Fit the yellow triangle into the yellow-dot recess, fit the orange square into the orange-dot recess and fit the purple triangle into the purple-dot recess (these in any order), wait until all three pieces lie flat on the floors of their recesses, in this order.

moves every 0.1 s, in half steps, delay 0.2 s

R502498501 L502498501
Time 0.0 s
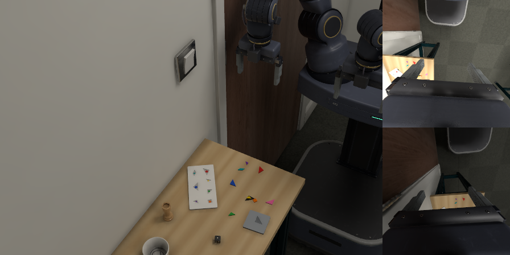C545 R541732532500600500584500446110e570641597 L602720485500600500584500447110e673639508

hold
R501500498
R502502497498498499500
R503504492
R501506491498496499500
R502508487499496497500
R500508486499496497500e491500482
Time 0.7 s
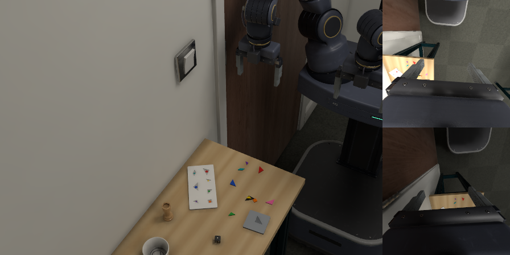C545 R541733532501600500585499447110e569641597 L601720485500600500584500447110e673639508

R501510484499494497500e496498478
R503510482498492499500e498498474
R501510484500494500500e497498476
R499508484501496503500e497498476
R499506484501496503500e502496477
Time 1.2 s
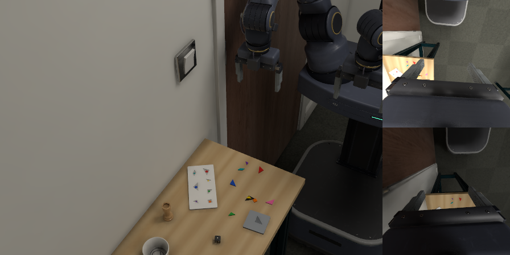C545 R540736527503600499588497452110e567642592 L602720485500600500584500447110e673639508

R499504487501496503500e504496476
R500502490501496503500e506496480
R498500492501496503500e506498485
R499500494e504498491
hold
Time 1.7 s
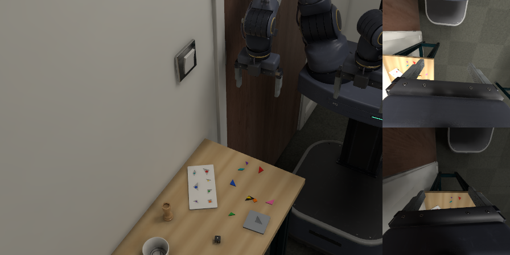C545 R540737524501600500589499455110e567641587 L601720485500600500584500447110e673639508

R503498499499500502500
R502498501
hold
hold
hold
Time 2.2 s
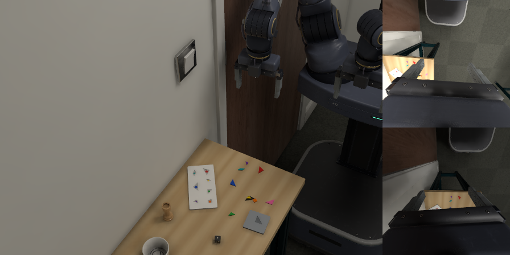C545 R539737523500600500590500456110e568641585 L602720485500600500584500447110e673639508

hold
R503498502
hold
R504498501
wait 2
R502500501500500500460
R500506490502496501460
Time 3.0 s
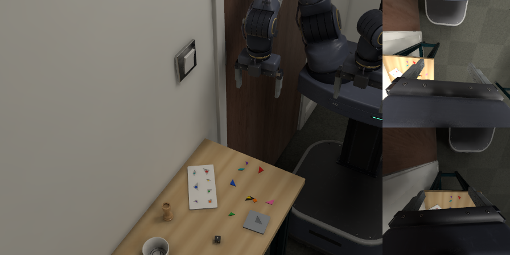C545 R540737523500600500590500456110e568641586 L602720485500600500584500447110e673639508

R498514474502490501460
R496528449500482500500
R494540428500476500460
R493548415500472500460
R492548409500470500460
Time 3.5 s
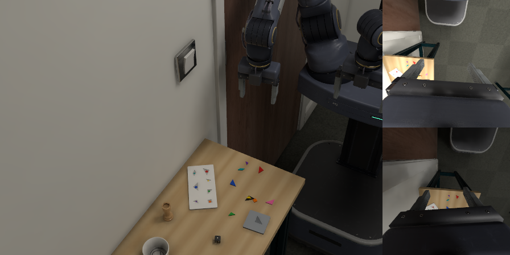C545 R539740518500600501592500462084e566641579 L602720485500600500584500447110e673639508

R494548411497470501460
R492550409497470501462
R490552408497470501500
R492552407500470500500
R492550409500470500500
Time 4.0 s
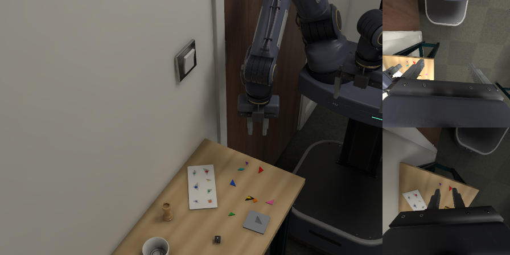C545 R537753495500600501599500487030e560649554 L602720485500600500584500447110e673639508

R492550409499468502500
R490550408497470501500
R491548411497472501500
R493544419499474502500
R493538429499476502500
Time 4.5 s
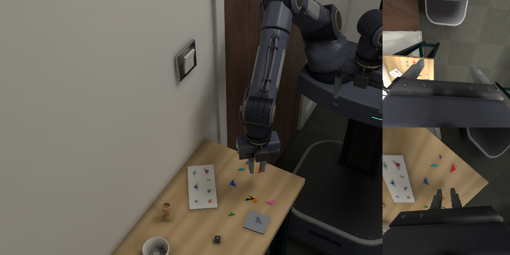C545 R534768469501600501599499516021e555665533 L602720485500600500584500447110e673639508

R496526449497482501500
R496516471497490501500
R499506487
R501500496500498500500
hold
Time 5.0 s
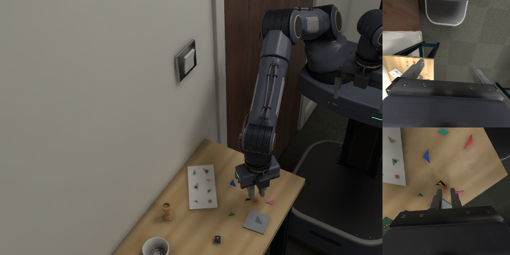C545 R533776455500600500595500532021e554680521 L602720485500600500584500447110e673639508

R502498501 L502500501
R501502503
R500514500499492502500
R500528500499486502500
R503530499500488500500
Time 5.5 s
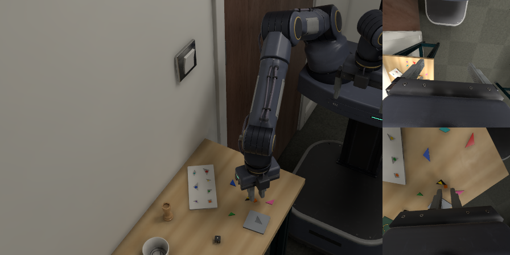C545 R533776454500600500595500533021e554681521 L602720485500600500584500447110e673639508

R502522501
R499516502
R499510502
R501508503
hold
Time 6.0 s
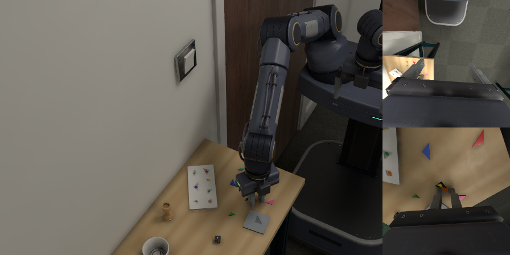C545 R533782454500600500592500539020e553684519 L602720485500600500584500447110e673639508

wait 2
R501502503500500500495
R501498503
hold
R501496503500500500495
R502496501500500500495
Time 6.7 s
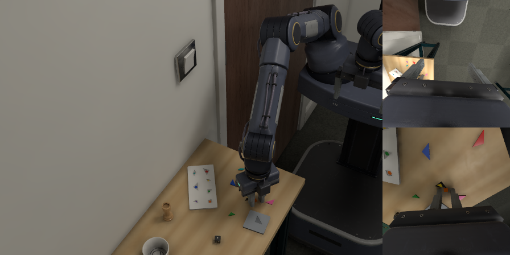C545 R533782454500600500592500539021e553684519 L602720485500600500584500447110e673639508

R500498500500500500496
R502500501500500500497
hold
hold
hold
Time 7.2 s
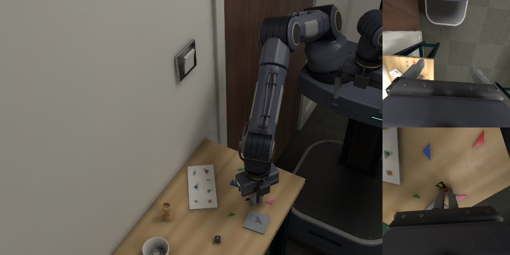C545 R533782454500600500592500539009e553684519 L602720485500600500584500447110e673639508

R496478502500502500500
R484458501500504500500
R448450501499508502500
R416460502500514500500
R400474504500516500500
R403486503500516500500
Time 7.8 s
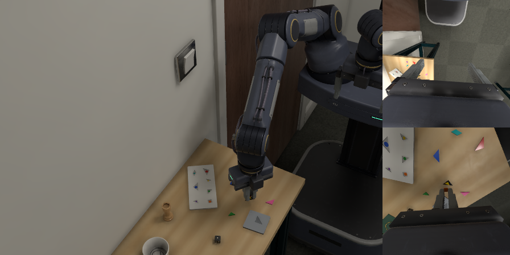C545 R526775454500600500594500535009e552683521 L602720485500600500584500447110e673639508

R414494504500514500500
R427496503500512500500
R448498501499510502500
R470500501499506502500
R487498501
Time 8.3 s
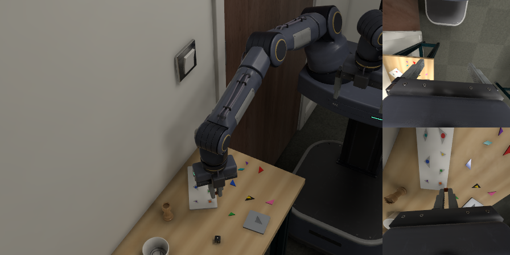C545 R503772454500600500597499523009e544696520 L602720485500600500585500447110e673639508

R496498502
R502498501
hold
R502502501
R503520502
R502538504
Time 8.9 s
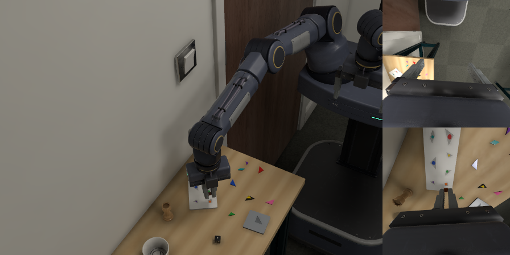C545 R500772454500600500598500521009e543701519 L602720485500600500584500447110e673639508

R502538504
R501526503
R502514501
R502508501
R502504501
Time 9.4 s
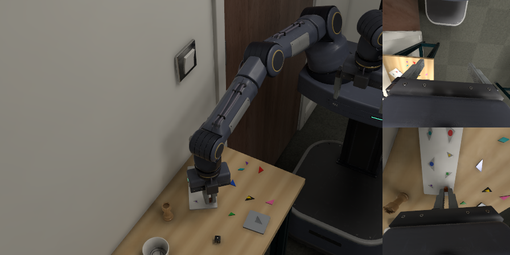C545 R500779454500600500598500521009e543704519 L602720485500600500584500447110e673639508

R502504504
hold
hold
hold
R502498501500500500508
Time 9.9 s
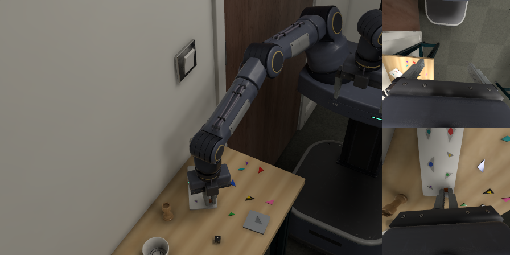C545 R500781455500600500598500521009e542705519 L602720485500600500584500447110e673639508

hold
R502496501
hold
hold
hold
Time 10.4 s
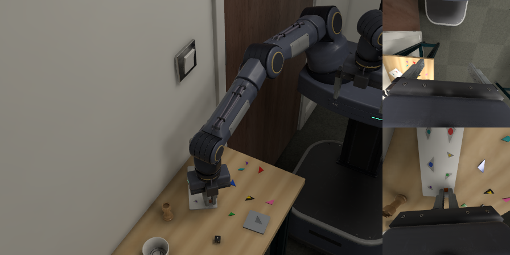C545 R500781454500600500598500521017e542705519 L602720485500600500584500447110e673639508

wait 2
R503492507
R505488511
R514490512
R522498510
R520504506
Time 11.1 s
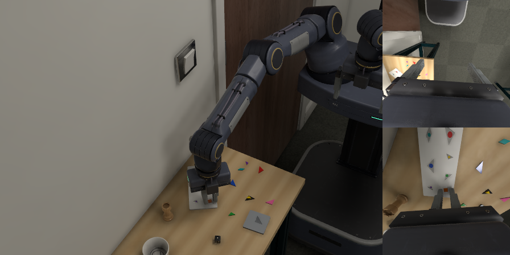C545 R500780455500600500598500521017e542703519 L602720485500600500584500447110e673639508

R509508504
hold
R502502501
hold
hold
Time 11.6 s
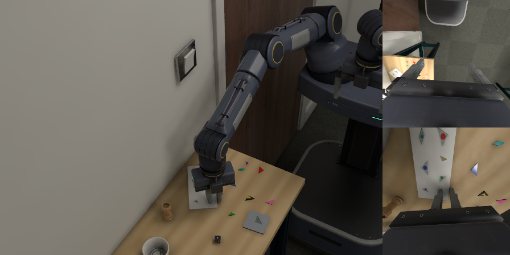C545 R503781457500600500598500521017e542698521 L602720485500600500584500447110e673639508

R507486500500494500500
R513474502500484500500
R528468502500464500500
R541474504500446500500
R547484503500438500500
R548490504500434500500
R548494504500434500500
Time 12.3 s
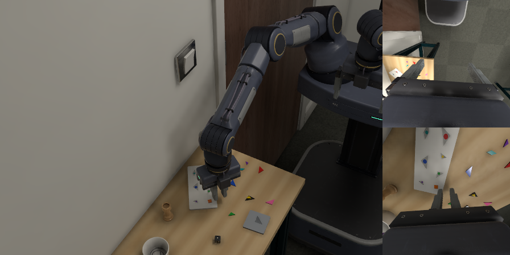C545 R507777457500600500593500538017e544692522 L602720485500600500584500447110e673639508

R547496503500436500500
R548498504500436500500
R547498503500436500500
R543498505500442500500
R537498503500450500500
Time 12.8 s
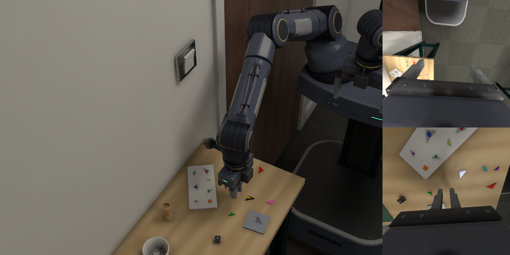C545 R520775457500600500552500586017e545684525 L602720485500600500584500447110e673639508

R528498502500464500500
R519498501500478500500
R508498503500490500500
hold
hold
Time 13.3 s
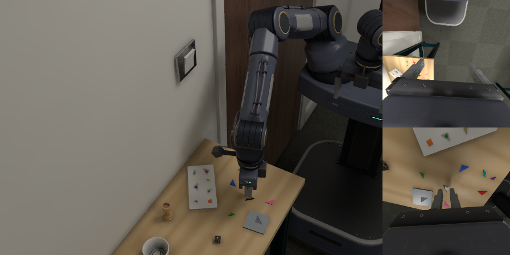C545 R528775458500600500517500599017e546682526 L602720485500600500584500447110e673639508

hold
R500512500500498500500
R500526500
R502528501500498500500
R502520501
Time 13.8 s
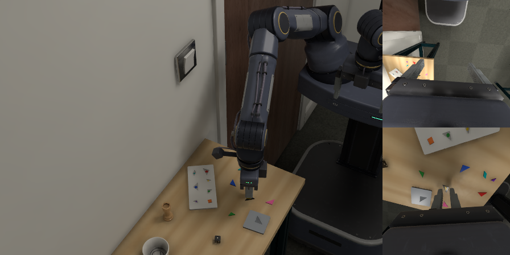C545 R528777458500600500513500599017e546682526 L602720485500600500584500447110e673639508

R502512501
R502508501
hold
R501500503
hold
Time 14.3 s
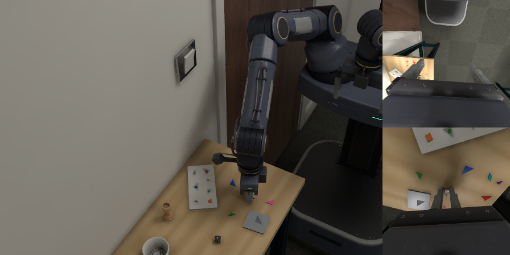C545 R528781458500600500512500599017e545685525 L602720485500600500584500447110e673639508

hold
R502498501500500500497
hold
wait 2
R502500501500500500497
hold
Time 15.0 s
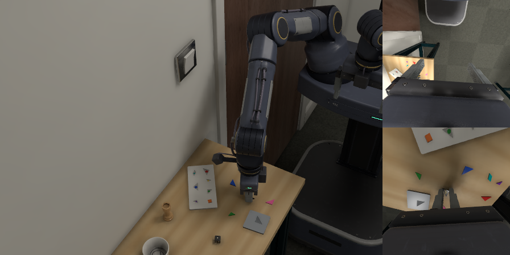C545 R528781458500600500512500599014e545685525 L602720485500600500584500447110e673639508

R502498501500500500497
hold
R500498500499500502497
hold
hold
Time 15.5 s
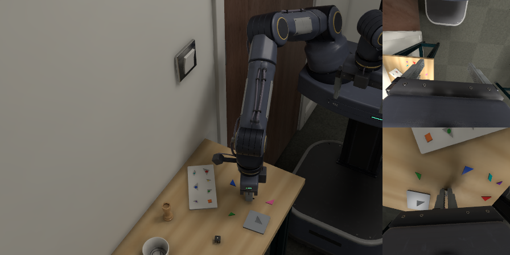C545 R528781458500600500512500599006e545685525 L602720485500600500584500447110e673639508

R503498502500500500507
hold
R502498501
hold
hold
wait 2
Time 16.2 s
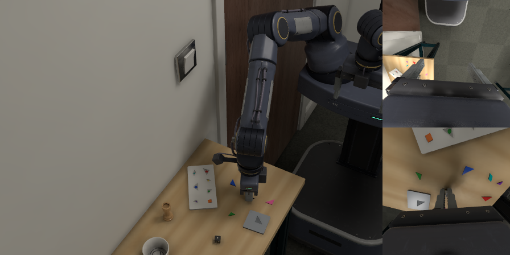C545 R528781458500600500512500599006e545685525 L602720485500600500584500447110e673639508

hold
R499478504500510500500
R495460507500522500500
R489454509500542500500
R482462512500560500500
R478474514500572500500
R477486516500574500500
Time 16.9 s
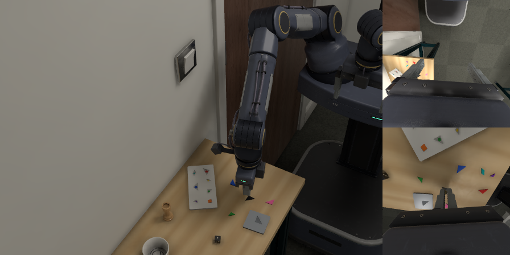C545 R527775459500600500527500596006e546681526 L602720485500600500584500447110e673639508

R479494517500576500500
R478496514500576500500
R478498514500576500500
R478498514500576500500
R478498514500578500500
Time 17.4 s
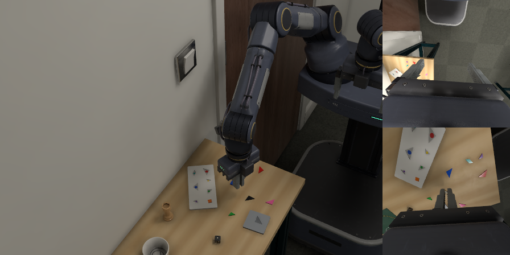C545 R520772462500600500584500554006e547678527 L602720485500600500584500447110e673639508

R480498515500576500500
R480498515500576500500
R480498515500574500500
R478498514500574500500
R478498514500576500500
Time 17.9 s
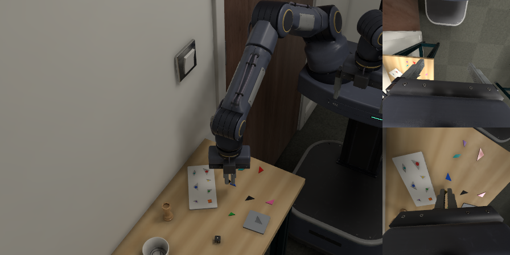C545 R514772466500600500599500488006e548677527 L602720485500600500584500447110e673639508

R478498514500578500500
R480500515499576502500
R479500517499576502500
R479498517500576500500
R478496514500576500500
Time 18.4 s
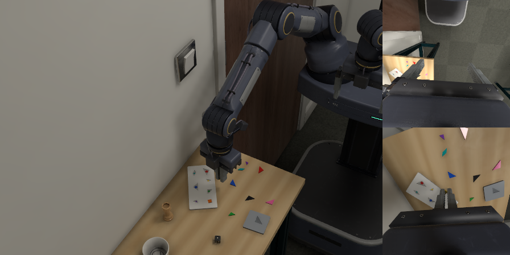C545 R508772469500600500570500428006e549677526 L602720485500600500584500447110e673639508

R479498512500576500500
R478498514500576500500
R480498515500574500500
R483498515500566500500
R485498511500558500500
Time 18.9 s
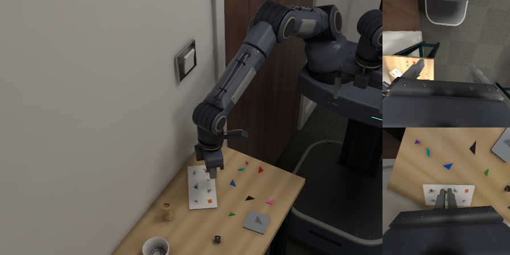C545 R502772473500600500508500400006e550678525 L602720485500600500584500447110e673639508

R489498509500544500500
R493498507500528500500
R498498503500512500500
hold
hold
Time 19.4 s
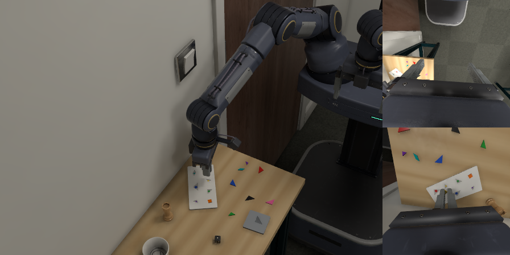C545 R499772475500600500470500405006e550679525 L602720485500600500584500447110e673639508

hold
R503520502
R504538501499498502500e500520486
R503540502
R502524501
R502512501500498500500
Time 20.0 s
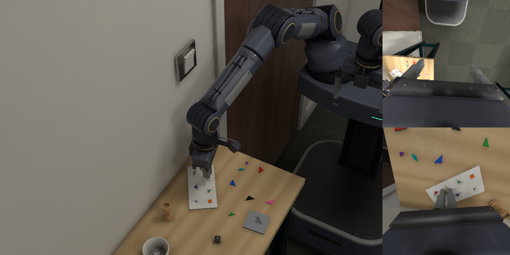C545 R499776475500600500469500405006e549681524 L602720485500600500584500447110e673639508

R503508499
R502508501500500500500
R502506501
hold
R502500501
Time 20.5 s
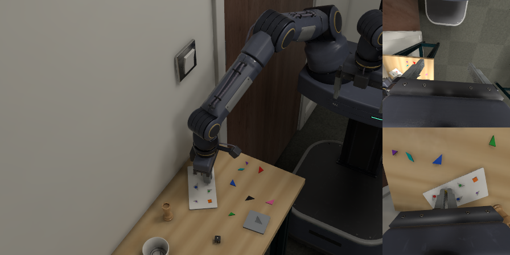C545 R499780475500600500470500405006e549683522 L602720485500600500584500447110e673639508

hold
hold
R502498501500500500510
R502498501500500500508
hold
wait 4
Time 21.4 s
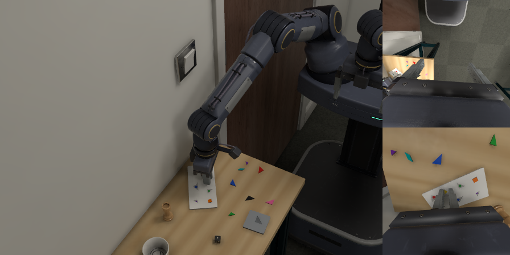C545 R499781475500600500470500405015e549684522 L602720485500600500584500447110e673639508

hold
hold
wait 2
R503500502
R505500506
R511500512
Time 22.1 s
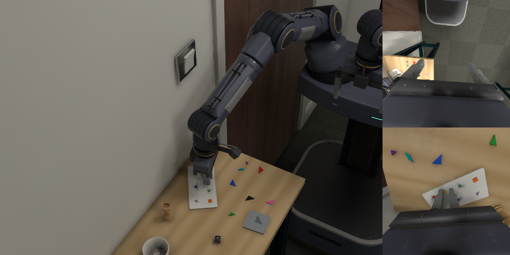C545 R499781475500600500470500405014e549684522 L602720485500600500584500447110e673639508

R515500517
R518500520
R516500519
R514500515
hold
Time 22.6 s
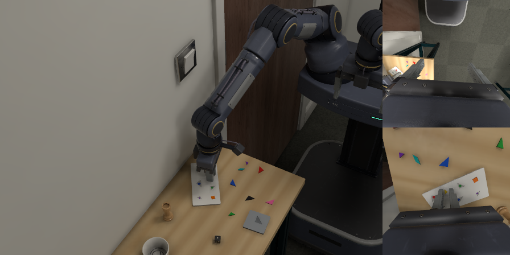C545 R502781478500600500470500405014e550680523 L602720485500600500584500447110e673639508

R504498505
hold
hold
hold
R502492501
R502486504
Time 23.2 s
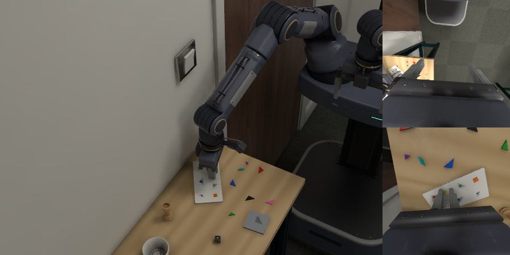C545 R503781480500600500470500405014e551678524 L602720485500600500584500447110e673639508

R505488513
R508498520
R506504516
R503508507
R502506501
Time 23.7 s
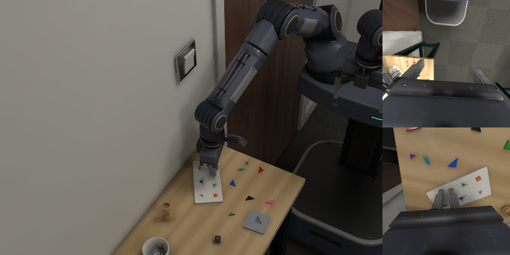C545 R504780482500600500470500405014e551676526 L602720485500600500584500447110e673639508

hold
hold
R508488503500506500504
R517478504500514500500
R534472511500538500500
R549478517500560500500
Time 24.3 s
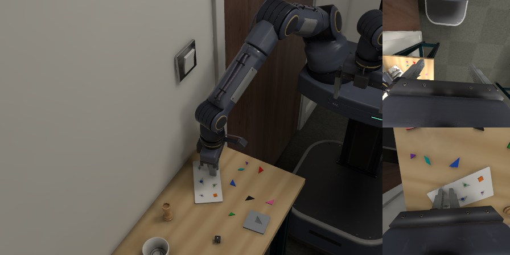C545 R504780483500600500468500405014e552676526 L601720485500600500584500447110e673639508

R560484519500572500500
R562490519500574500500
R560496519500572500500
R558498518500570500500
R552498516500564500500
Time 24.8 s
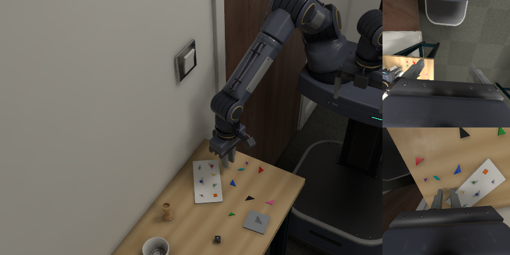C545 R516776487500600500427500432018e563667526 L602720485500600500584500447110e673639508

R546498515500554500500
R533498513500538500500
R523500509501526498500
hold
R504500501500504500500
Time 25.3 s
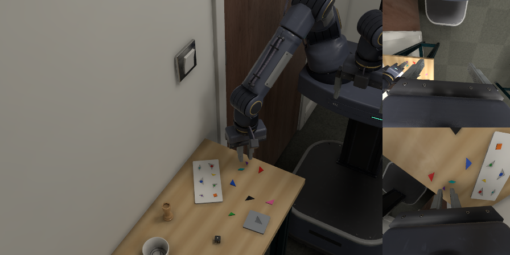C545 R528776490500600500403500475018e574662525 L602720485500600500584500447110e673639508

R502498501
hold
R502500501
R502512501
R502526501
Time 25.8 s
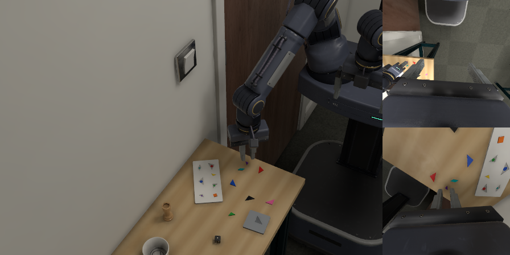C545 R530776491500600500401500483018e575662525 L602720485500600500584500447110e673639508

R501530503
R501522503
R502514501
R503508499
R502504501
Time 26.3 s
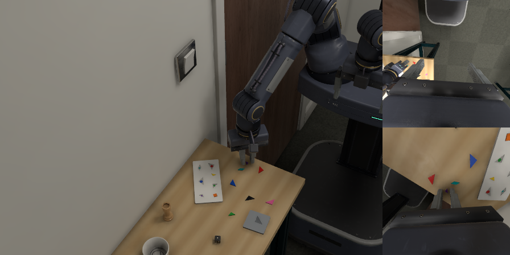C545 R530781491500600500401500483018e573665523 L602720485500600500584500447110e673639508

hold
hold
R502498501500500500497
R502496501
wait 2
R501498503500500500497
